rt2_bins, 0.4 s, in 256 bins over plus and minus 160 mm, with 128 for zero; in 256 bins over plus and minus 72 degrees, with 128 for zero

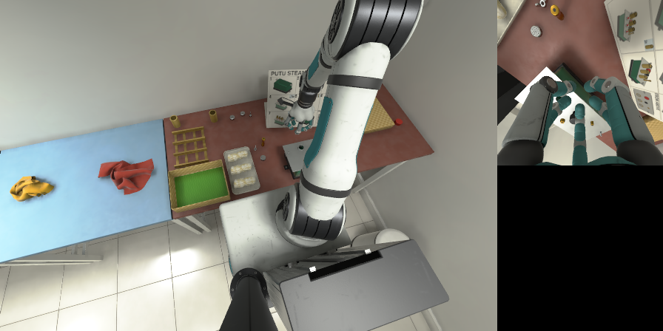R 478 -196 184, -2 -1 -100, -10 -100 1, 32, tips 0 -24 147, 23 -7 146, 14 19 146, -14 19 146, -22 -7 146. Base. Camera 2 169 936, 41 -12 -90, -27 -96 0

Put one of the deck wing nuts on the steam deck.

0 158 171 128 129 128 183 202 128 128 128 128 128 128 128 128 128 128 128 128 128 128 128 128 128 128
